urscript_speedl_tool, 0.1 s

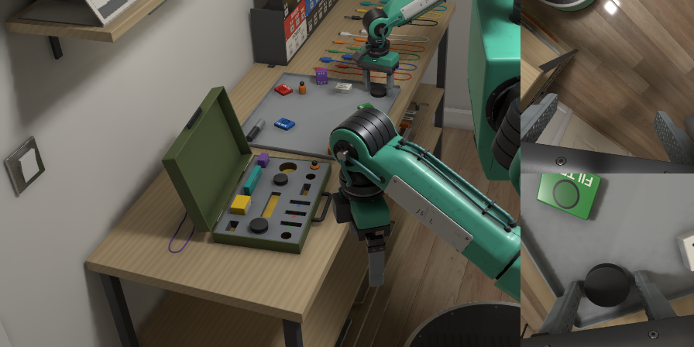R 241 1099 1889, 1 100 -1, -82 1 57, 62. L 86 774 840, 1 100 0, 14 0 -99, 110. Base. Camera 1118, -6 59 81, 99 10 0

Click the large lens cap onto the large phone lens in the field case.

speedl(in_tool([0.000, 0.000, 0.006, 0.00, 0.00, 0.00]), a=5) # right
rq_move(204) # right
speedl(in_tool([0.000, 0.000, 0.000, 0.00, 0.00, 0.00]), a=5) # left
rq_move(0) # left
set_base([0.000, 0.000, 0.00])
